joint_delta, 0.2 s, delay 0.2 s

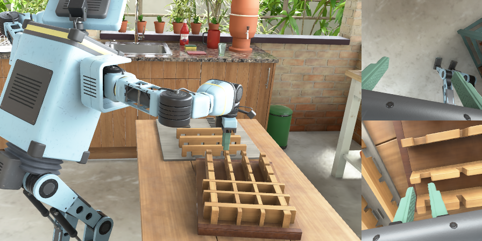R joints 116 103 -91 109 -91 87 54, 328 -583 110, 0 -1 -100, -74 -67 0, 24. L joints 9 109 26 112 109 -90 29, 409 437 241, 0 0 -100, 0 -100 0, 110. Torso joints 402. Base. Camera -777 -1239 706, 73 58 -37, 64 -77 5

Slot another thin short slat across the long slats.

R476365518514499496631500 L500500500500500500500500 B500500500
